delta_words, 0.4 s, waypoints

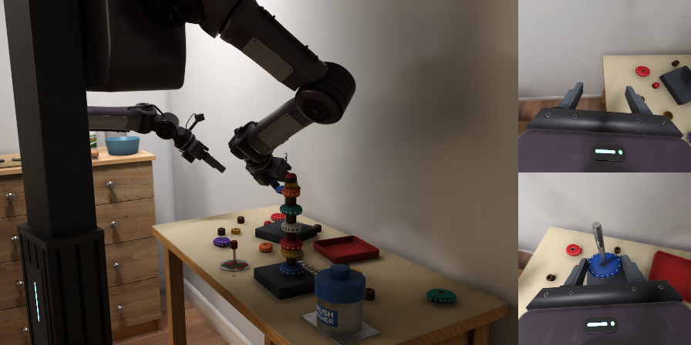R 68 310 1342, 50 67 55, 74 0 -68, 64. L -141 296 1593, 69 67 28, 37 0 -93, 79. Base. Camera 1214, 0 20 98, 100 2 0

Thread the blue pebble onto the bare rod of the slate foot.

R left 1 down 78 ccw 1 close 10 L left 1 away 1 tipaway 0 B500500500
